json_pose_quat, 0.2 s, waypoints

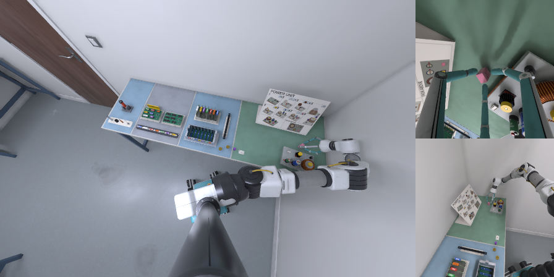R 150 -836 892, 34 13 -93, -75 64 -18, 40, tips 0 -27 200, 21 13 199, -24 15 200. Base. Camera 32 -30 1927, 35 -9 -93, -27 -96 -1
{"arm": {"position": [0.150, -0.836, 0.892], "rotation": [0.184, -0.424, 0.887, -0.015], "gripper": 0.040, "thumb": [0.000, -0.027, 0.200], "index": [0.021, 0.013, 0.199], "middle": [-0.024, 0.015, 0.200]}, "base": [0.000, 0.000, 0.000]}

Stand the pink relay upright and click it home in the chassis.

{"arm": {"position": [0.150, -0.836, 0.891], "gripper": 0.046, "thumb": [0.000, -0.029, 0.200], "index": [0.025, 0.014, 0.200], "middle": [-0.026, 0.016, 0.200]}}
